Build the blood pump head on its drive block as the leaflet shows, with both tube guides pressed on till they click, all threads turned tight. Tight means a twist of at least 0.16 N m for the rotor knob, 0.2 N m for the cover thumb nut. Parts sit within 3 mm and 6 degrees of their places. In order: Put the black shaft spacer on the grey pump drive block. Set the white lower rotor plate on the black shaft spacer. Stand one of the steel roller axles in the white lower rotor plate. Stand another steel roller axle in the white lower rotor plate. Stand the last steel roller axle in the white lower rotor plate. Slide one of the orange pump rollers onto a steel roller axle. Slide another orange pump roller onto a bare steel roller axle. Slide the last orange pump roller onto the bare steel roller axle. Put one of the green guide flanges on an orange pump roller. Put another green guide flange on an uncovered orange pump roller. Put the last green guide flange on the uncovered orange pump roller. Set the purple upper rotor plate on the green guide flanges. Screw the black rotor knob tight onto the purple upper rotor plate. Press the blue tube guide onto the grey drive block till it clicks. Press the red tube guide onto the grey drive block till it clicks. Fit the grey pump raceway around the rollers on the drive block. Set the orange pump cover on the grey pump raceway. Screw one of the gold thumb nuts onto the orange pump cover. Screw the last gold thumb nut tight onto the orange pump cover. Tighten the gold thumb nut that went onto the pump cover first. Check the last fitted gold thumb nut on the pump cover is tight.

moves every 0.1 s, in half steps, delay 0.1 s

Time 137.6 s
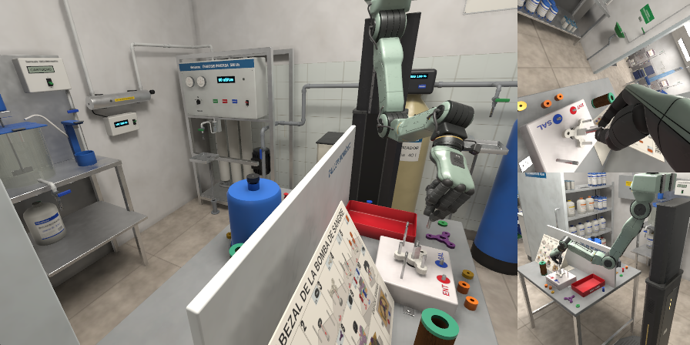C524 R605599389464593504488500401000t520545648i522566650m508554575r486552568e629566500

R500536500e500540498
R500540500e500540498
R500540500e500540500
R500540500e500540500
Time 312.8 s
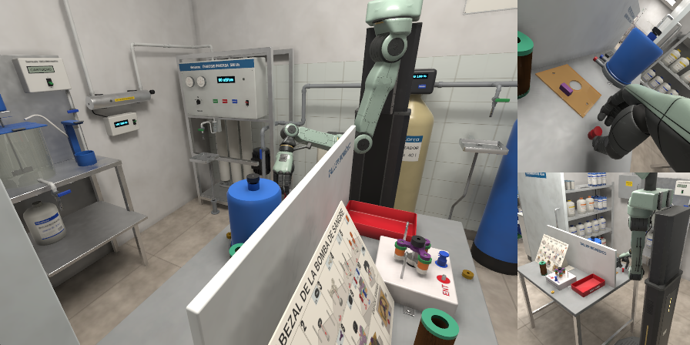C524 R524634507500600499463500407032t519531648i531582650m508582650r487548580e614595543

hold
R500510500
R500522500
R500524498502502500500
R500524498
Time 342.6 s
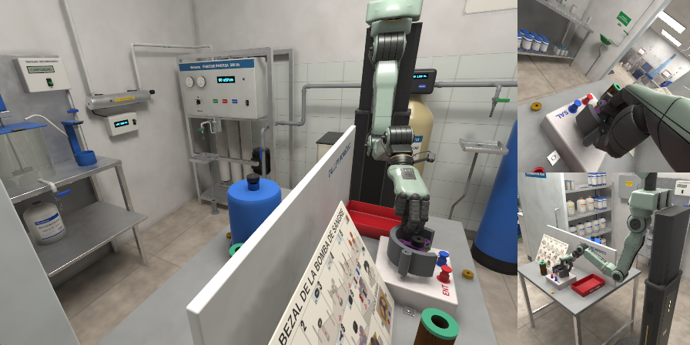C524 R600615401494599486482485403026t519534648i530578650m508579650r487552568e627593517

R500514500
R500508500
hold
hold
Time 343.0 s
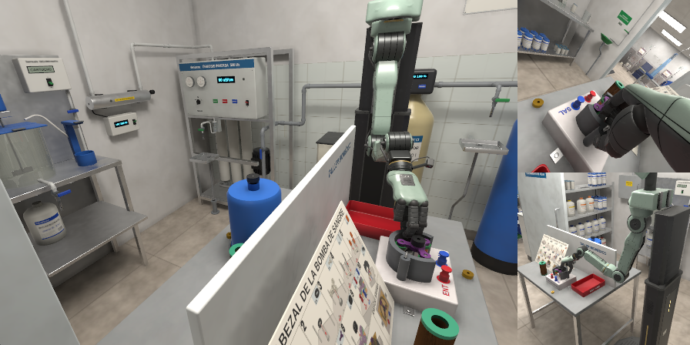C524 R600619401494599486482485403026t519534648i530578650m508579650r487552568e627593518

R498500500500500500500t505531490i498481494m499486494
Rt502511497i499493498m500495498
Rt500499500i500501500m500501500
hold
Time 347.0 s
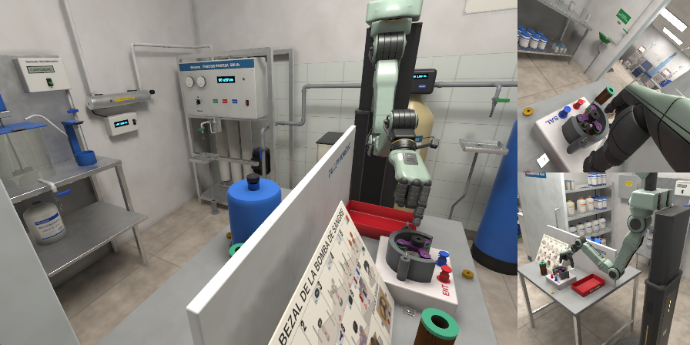C524 R596601399492599491481489402065t520498649i520611652m507552590r487549580e623589507

R428434468527510507500t500511500
R429426474525510505500t499511500i499498499
R429422482522510501500t500510500i500494500
R430422490518508498500t500509500i500491500
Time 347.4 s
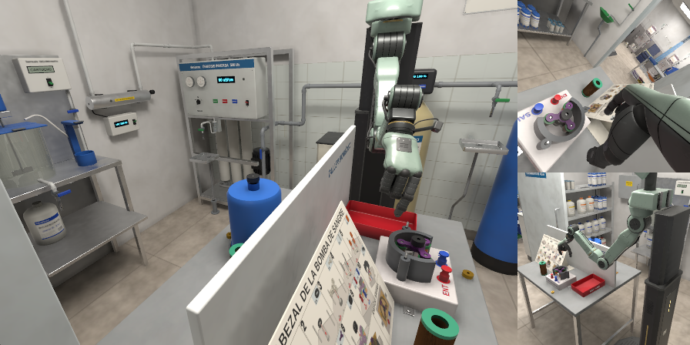C524 R580587394488599511474507404051t520511649i520608650m507552590r487549580e614575485

R431422494515506494500t500509500i500490500
R426424501511504491500t500509500i500490500
R422426505505502487500t500509500i500490500
R417434512498498482500t500509500i500490500
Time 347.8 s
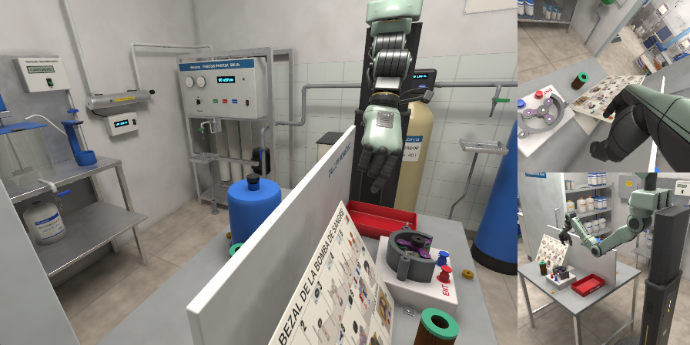C524 R565570393493597523470520407034t520522649i520597650m507552590r487549580e601558472

R412440520491498477500t500509500i500489500
R410452537487498475500t500503500i501489500
R411464549483496474500t500503500i500493500
R417480564479498472500t500501499i500497499
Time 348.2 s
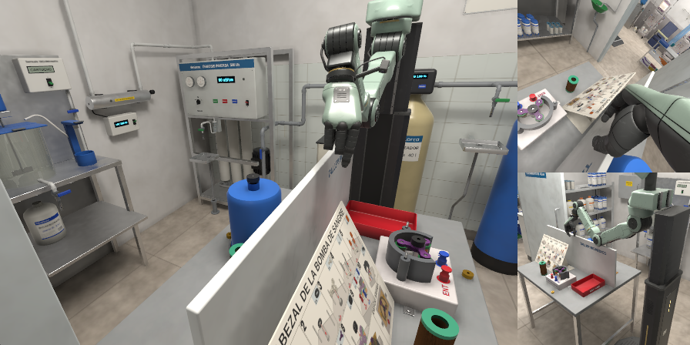C524 R546556397509598519475521405018t519532649i520584651m508552590r487549580e583546472

R427494579479500474500t501510498i501490498m500500498r500500499
R440512590479500476500t500501500i500498500m501500500r500500501
R452524592481500478500t500505499i500494499m500500499r500500499
R463536593484502482500t499496501i499503501m500500501r500500501
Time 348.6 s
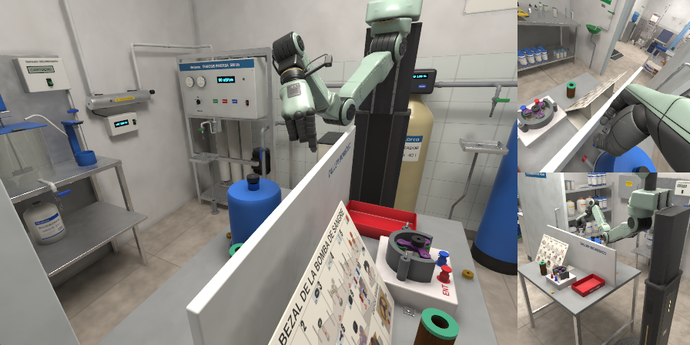C524 R530555413528596504479510403008t520537648i521576649m508552588r487549579e569548487

R475546594484502484500
R487554592484504488500
R494558589487504491500i500501500
R504566582491504495500
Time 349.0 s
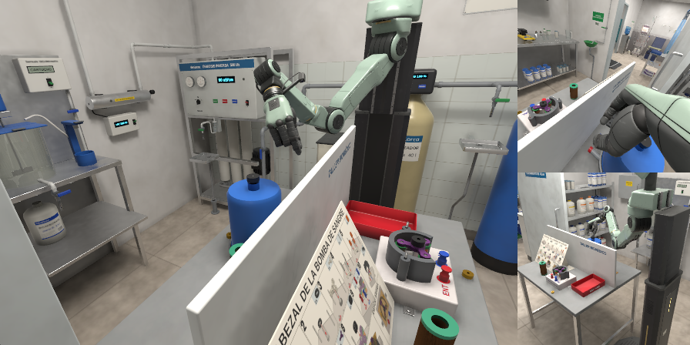C524 R525564434539592490478499402012t519534649i520578650m508552589r487549580e567561506

R509572575494506497500
R516578569494508499500
R521580562496510500500
R527584555500512504500
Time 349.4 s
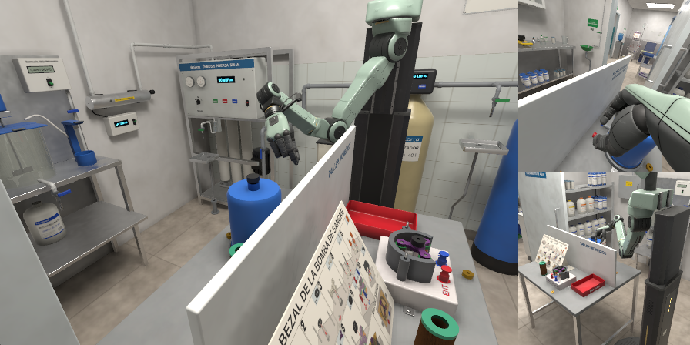C524 R526580451540590482473493404013t519534649i521578650m508552589r487549580e576575520

R528588549503512506500
R531590545505512507500
R533590542507514509500
R535588542509514511500
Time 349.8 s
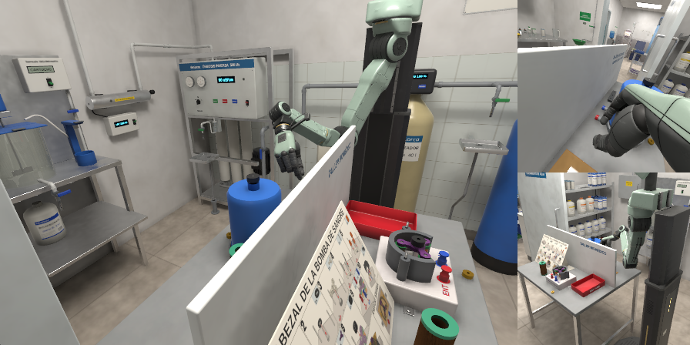C524 R532599462534591479464492407013t519534649i521578650m508552589r487549580e593587530

R535586542512512513500
R537584544514512514500
R538582546514512514500
R537574542514510514500
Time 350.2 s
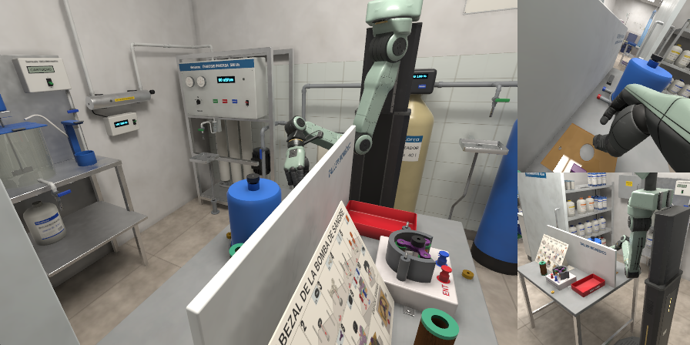C524 R540619472523596483455496411013t519533649i521578650m508552589r487549580e613594537

R533564538514506513500
R521552526509504507500
R510540515504502504500
R503524506
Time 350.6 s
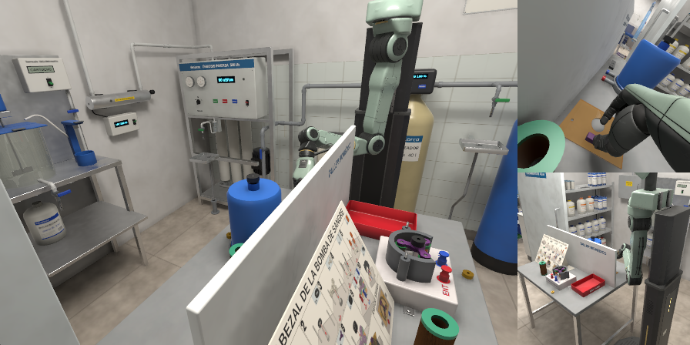C524 R546634481514599491450499413013t519533649i521578650m508552589r487549580e628596542

R502508502502500502500
hold
hold
R498510498
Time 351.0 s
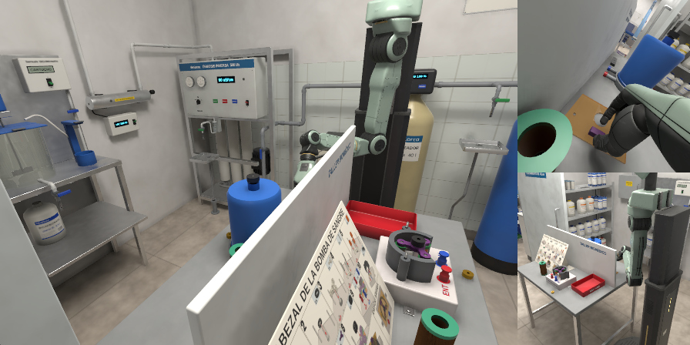C524 R547637482513599492450500413013t519533649i521578650m508552589r487549580e630597543

R498522498
R500526500
R500524500
R500514500
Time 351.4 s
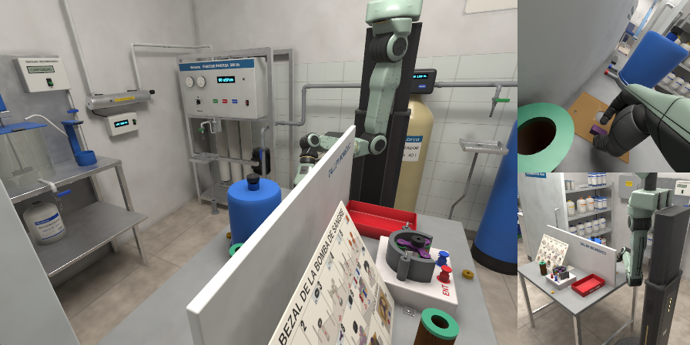C524 R546641481513599492450500413013t519533649i521578650m508552589r487549580e630597543

R500504500
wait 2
Rt500503500i500498500
Rt500506500i500495500
Ri500495500
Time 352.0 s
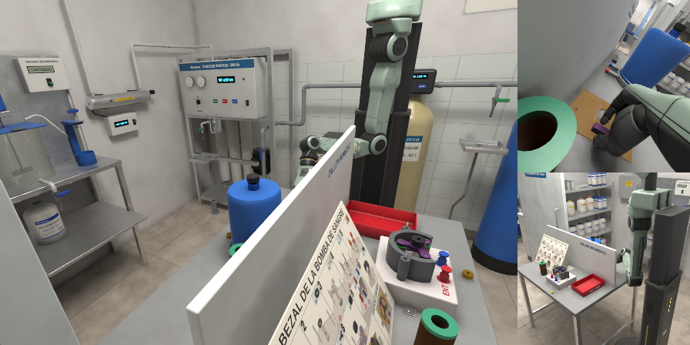C524 R547643481513599492450500413012t519534649i521578650m508552589r487549580e630597543

Rt500505500i501494500
R500500500500500498500t500505500i501494500
Rt500505500i501494500
Rt500501499i500498499
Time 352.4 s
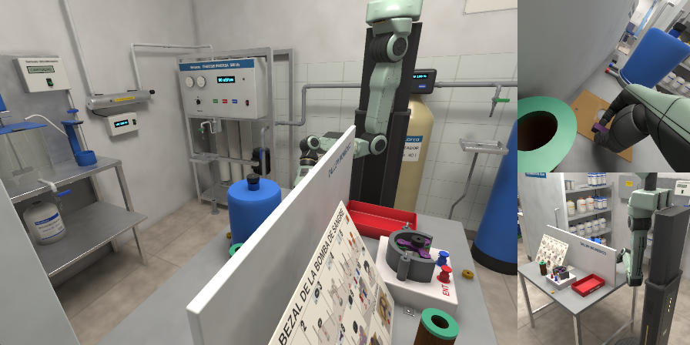C524 R547643481514599492450500413003t519540649i521571651m508552589r487549580e630597543

Rt502516494i503484494m500500498r500500498
Rt504531487i506470486m500500496r500500496
Rt506541480i508461479
Rm500500496r500500496
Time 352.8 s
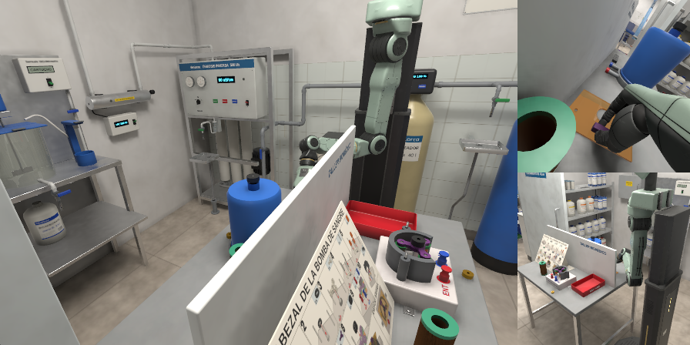C524 R547643481514599492450500413000t519542648i522569650m508552587r487549578e630597543

Rm500500496r500500497
Rm500500496r500500497
Rm500500496r500500497
hold
